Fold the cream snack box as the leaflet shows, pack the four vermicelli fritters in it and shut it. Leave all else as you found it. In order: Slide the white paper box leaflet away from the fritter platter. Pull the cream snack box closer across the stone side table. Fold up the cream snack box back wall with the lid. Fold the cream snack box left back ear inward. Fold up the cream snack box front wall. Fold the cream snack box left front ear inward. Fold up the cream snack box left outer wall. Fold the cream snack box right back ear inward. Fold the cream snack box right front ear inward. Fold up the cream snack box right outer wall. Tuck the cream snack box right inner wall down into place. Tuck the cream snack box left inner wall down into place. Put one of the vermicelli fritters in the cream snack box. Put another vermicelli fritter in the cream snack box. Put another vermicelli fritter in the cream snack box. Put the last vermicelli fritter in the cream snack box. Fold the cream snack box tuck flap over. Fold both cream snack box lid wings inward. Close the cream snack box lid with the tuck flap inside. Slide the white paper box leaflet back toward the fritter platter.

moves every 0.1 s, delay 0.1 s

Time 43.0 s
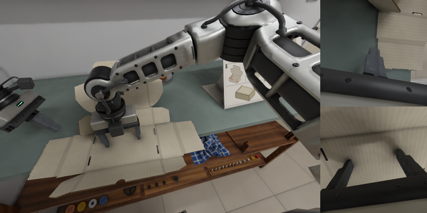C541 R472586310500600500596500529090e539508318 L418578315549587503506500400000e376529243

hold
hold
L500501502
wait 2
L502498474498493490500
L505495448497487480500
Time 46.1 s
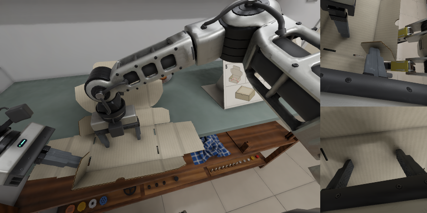C541 R472586310500600500596500529090e539508318 L453574286571570506518490402000e373529224

hold
L490500501
L474498502
L463498500
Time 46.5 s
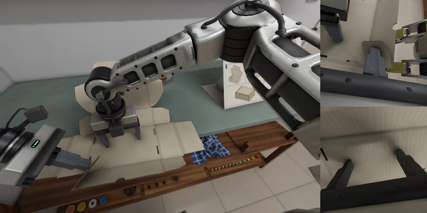C541 R472586310500600500596500529090e539508318 L456575285571570503518487402000e373530227

L460499496
L472500496499500500500
L488501499
hold
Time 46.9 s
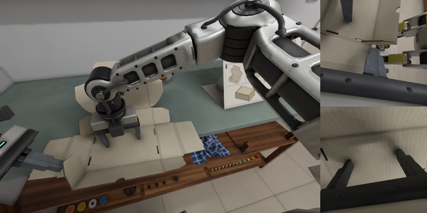C541 R472586310500600500596500529090e540508318 L441574284571570504518487403000e373529217

hold
hold
L492509487506499487500
L483518473511499474500
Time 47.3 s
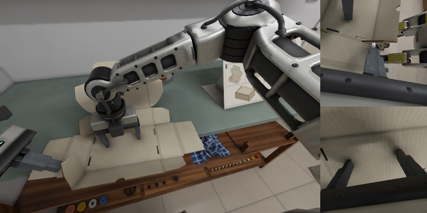C541 R472586310500600500596500529090e539508318 L441574284571570503518486403000e373529217

L478521468513498470500
Re499504501 L484518472513498473500e506500476
L493514477511498479500
L508507487506499488500
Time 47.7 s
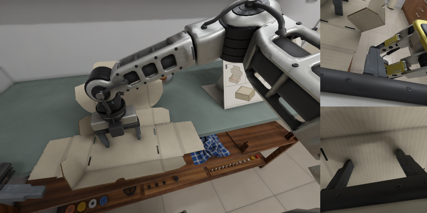C541 R472586310500600500596500529090e539508318 L434582271592535515517497402000e376528201

L523503496
L537500506
L544499512
L540498513500500500500
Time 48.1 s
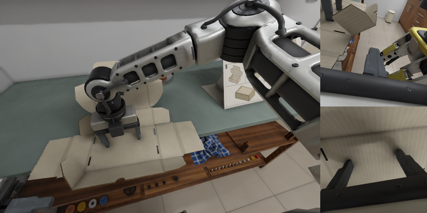C541 R472586310500600500596500529090e539508318 L443584269595524517518500402000e375529202

L531496512
L517492511
L505487512
L498483515
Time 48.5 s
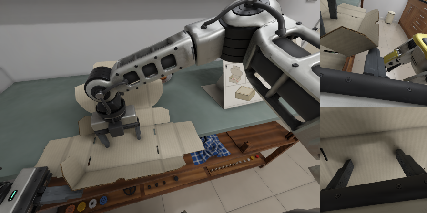C541 R472586310500600500596500529090e539508318 L456582274595524517518500402000e374531210

L496483518
L495487520
L496491518
L498495512
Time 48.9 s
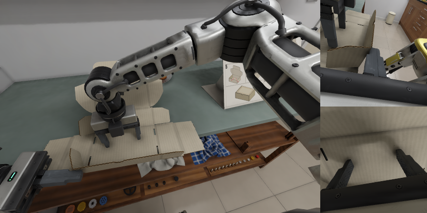C541 R472586310500600500596500529090e539508318 L455575281595525517518500402000e373531213

hold
hold
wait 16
L500501499
L501505490
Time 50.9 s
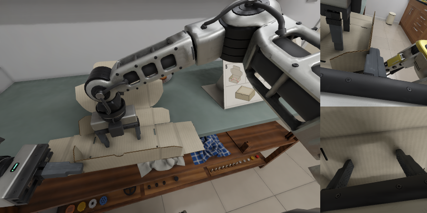C541 R472586310500600500596500529090e539508318 L455574283595525517518500402000e373531215

L502510482
L500515480
L496516481
L484511484
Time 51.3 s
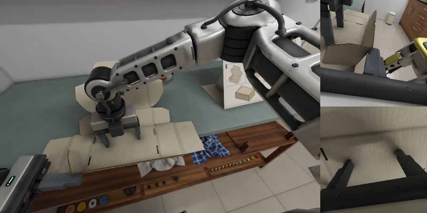C541 R471586310500600500596500529090e539508318 L455577277595524518518500402000e374531210

L470505488
L455502491
L450501493
L468501496
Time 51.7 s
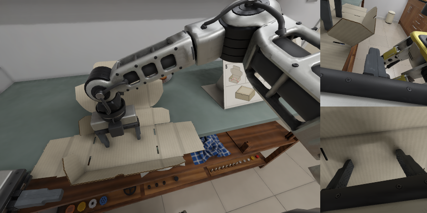C541 R471586310500600500596500529090e539508318 L443580271595524518518500402000e376529202

L490501499
hold
hold
L474500516496501522500e501500496
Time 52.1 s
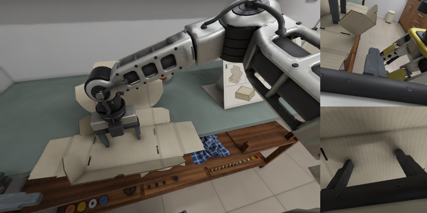C541 R471586310500600500596500529090e539508318 L435580270595524518518500402000e376528200

L448498529493501542500e500500501
L445497530493499540500e498500509
L457501522495499528500
L470514512497499514500
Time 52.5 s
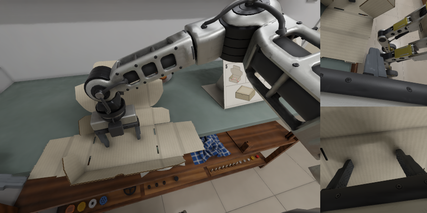C541 R471586310500600500596500529090e539508318 L418579278576564513517500401000e376528201

L483526504499499502500
L496527501501500498500
L506520501501500498500
L517511503500500499500
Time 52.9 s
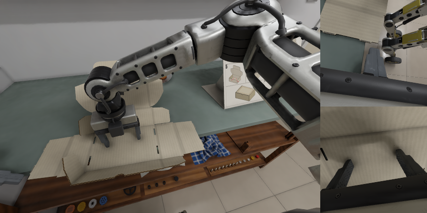C541 R472586310500600500596500529090e540508318 L410588281569572513518500402000e375528205

L525502505500500501500
L523490505499500504500
L520478504499500507500
L521474506499500508500
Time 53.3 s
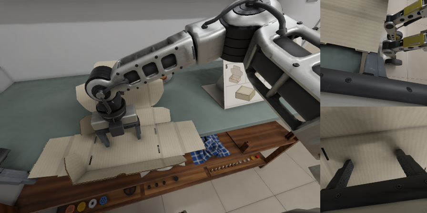C541 R472586310500600500596500529089e540508318 L418589282567573513518500402000e375529207

L521475508498501507500
L524480512498501506500
L524484515499500505500
L525486516
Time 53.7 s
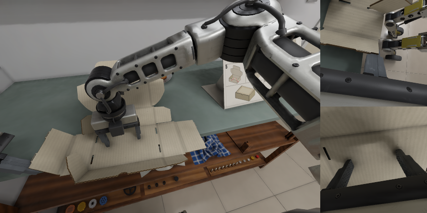C541 R472586310500600500596500529089e540508318 L426578285558581511518501402000e374528210

L524487515500500501500
Re499504501 L524490515e499496526
L526493514
L530496511
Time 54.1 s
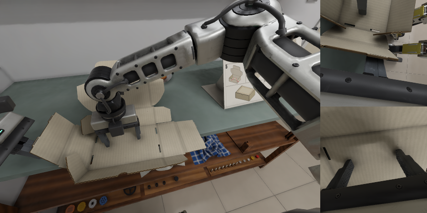C541 R472586310500600500596500529089e539508318 L437573291556582511518501402000e373528222

L532502511
L522508508
hold
L492506501
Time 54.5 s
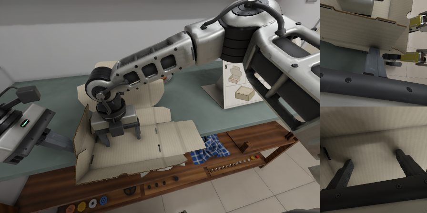C541 R471586310500600501596500529089e539508318 L448571294556582511517501401000e373527231

L478506499
L465508499
L456507498
L454497496
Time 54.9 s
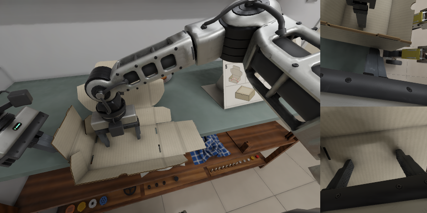C541 R471586310500600501596500529089e539508318 L441572294557582511517501402000e373528226

R499509500499499500500 L457486495
R497509502499498500500 L465475500
R493509504499496500500 L474467505499500502500
R490509507500494500500 L481462511498500505500
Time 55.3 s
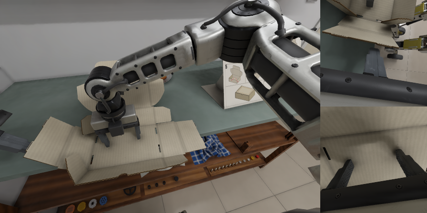C541 R471586310500600500596500529090e539508318 L423566292556582511518501402000e373527217

R489509509500493500500 L487462514498500508500
R492509507 L493476510
L497493504499500502500
L499501502
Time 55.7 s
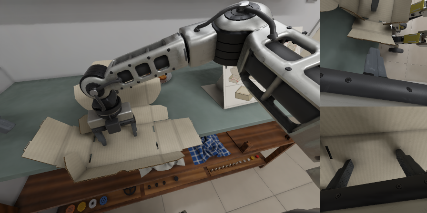C541 R468586312500600500593500536089e536510318 L417551296549587509518501402000e373525224

hold
R498506502 L504501503500500500526e500497499
R498494502 L525499508500498503500e502492515
R500480502500501501488 L548497513499497506540e504490532
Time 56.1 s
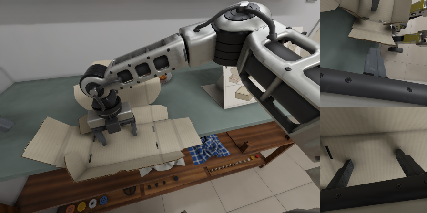C541 R468586312500600500593500536090e537510318 L418552297549587509518500402000e373524225

R509467501499508503500 L554497513499498506540e507490540
R521463501497517505463 L548499511499499505540e509488538
R534465502495528508500 L539504510499499504540
R544467505493537510479 L534507508499499503537
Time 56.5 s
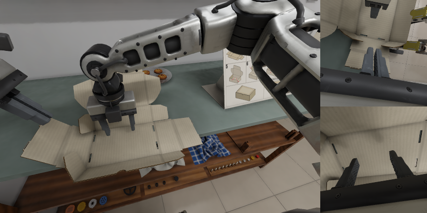C541 R472574313496600498597504524052e545503317 L439550302541591509521500402020e376519240

R548474507492539511500e575491490 L531512506499499503500
R547483510490538512488e573499484 L528516506500500503505
R543493515487536511500 L525520506500500502500
R539500520484534511491 L522523505500500502500
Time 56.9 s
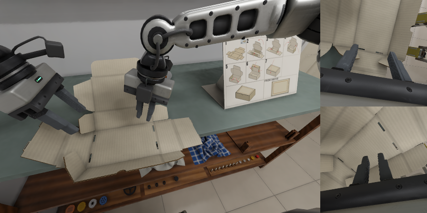C541 R492562316476597494592520467018e577499313 L452555305536593508521500402062e381517252

R537506523478533512500 L520526504500500502500
R537509525474532514492 L518528504
R533512526474529513500 L516532504e508509514
R527513524478525511500 L514537503500500500503e508511513
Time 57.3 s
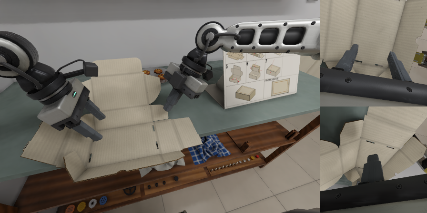C541 R509564326453586482559516421000e600511305 L462566307533594508521501402062e385520261

R516517521485516507500 L511539502
R507522520492508504500 L508538502500500500500
R497532523 L503529501
R491539525e479512519 L500519500
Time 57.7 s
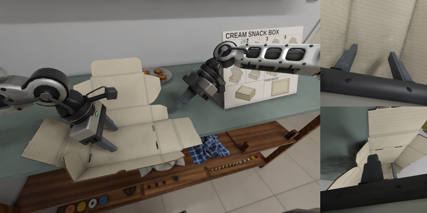C541 R517571335437574477535500406000e606520302 L467583308533594508521500402065e388526266

R485532520500499501500e477511519 L499511500
R479520513499499502500e477509517 L499512500
R474509503499498503500
R474501494499499503500
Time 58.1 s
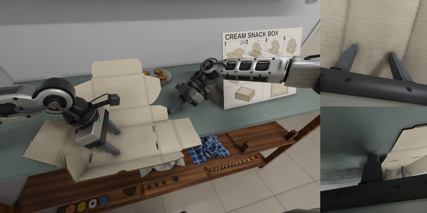C541 R511585344436573475536499407000e596526310 L467586309534594508521500402065e388528266

R486491485500503502500
R499481478500507501500
R498478474500511500500
R493481477500514500500
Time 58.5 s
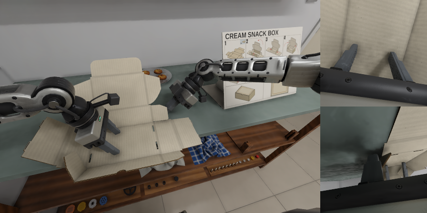C541 R505581338433571477532500405000e598524309 L467585309534594508521500402065e387528266

R485486481500515500500
R478491485499514500500
R473495491499511500500e484480508
R472499497499507500500
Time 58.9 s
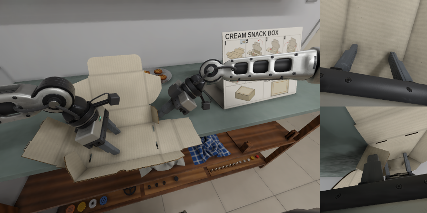C541 R499575329430571492511500401000e601517306 L467585309534594508521500402065e388528266

R478502502500504500500
R486504504
R499502503
R512500501
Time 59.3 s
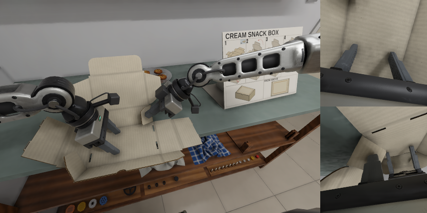C541 R490575329429571498504500400000e593512310 L467585309534594508521500402065e388528266

R528499503
R539499504
R542500499499499501500
R540501490498498502500
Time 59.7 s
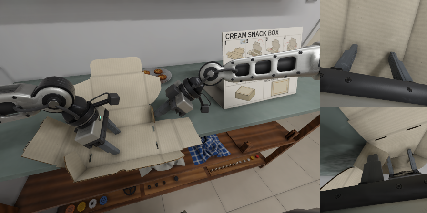C541 R501574329429571498504500400000e603515304 L467585309534594508521500402065e388528266

R540503473498496505500
R539504458499493509500
R531506455505492511500
R521508459513492513500
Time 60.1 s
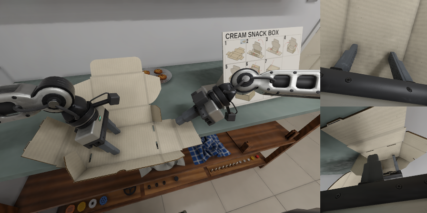C541 R518575318424564492510499400000e620524285 L467585309534594508521500402065e388528266

R512510468519492513500
R505511476522493513500
R502512479523494513500e506509467
R498513480521494512500e504507478
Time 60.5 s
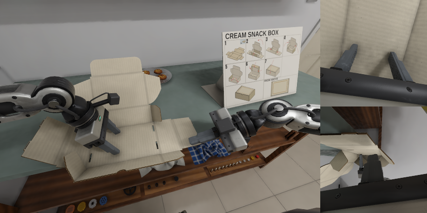C541 R525579303413550498518528406000e628530264 L467585309534594508521500402065e388528266

R492514482518495510500e500504496
R484515489512497507500e496498520
R476514495
R479511500502499500500
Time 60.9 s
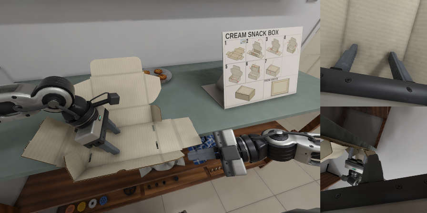C541 R521584295406535504517553417000e629532262 L467585309534594508521500402065e388528266

R489506500
R497502501500500499500
hold
hold
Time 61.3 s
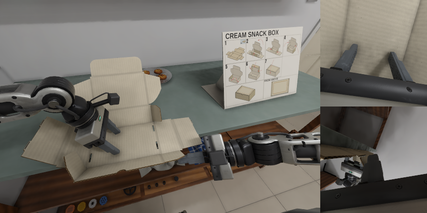C541 R516587295407536504518554418000e626531273 L467585309534594508521500402065e388528266

hold
R498492509497501498500
R497485516494502496500
R494484516492502494500
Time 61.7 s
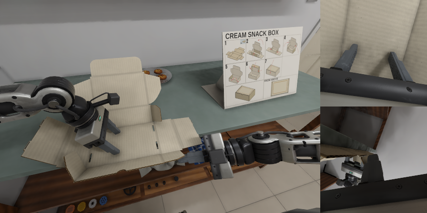C541 R515586296407537503518553417000e625530273 L467585309534594508521500402065e388528266

R492486514489502493500
R491487512487503492500
R488488510485503490500
R483489507482503487500e476467536
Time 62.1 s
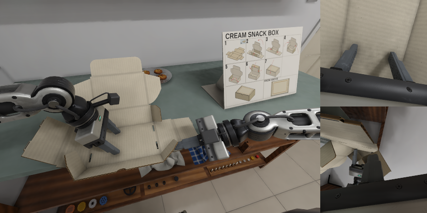C541 R512579302412547500520538410000e623524280 L467585309534594508521500402065e388528266

R480489505480503484500e469464538
R477491499477503482500e460466539
R474494492477502482500e457474537
R474500487483501488500e463487530
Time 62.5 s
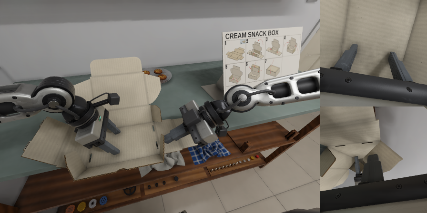C541 R504575303425564486522505403000e609509296 L467585309534594508521500402065e388528266

R478503487490501494500e474497521
R487503492
R498502499499500500500
R513499507
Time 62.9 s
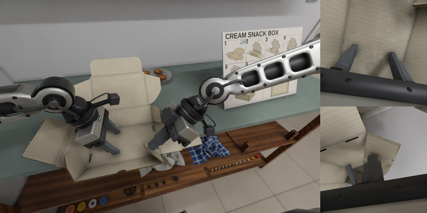C541 R495575298433570476521486403000e597506306 L467585309534594508521500402065e388528266

R525497513e533522481
R536499513e540532472
R538501511
R523501506
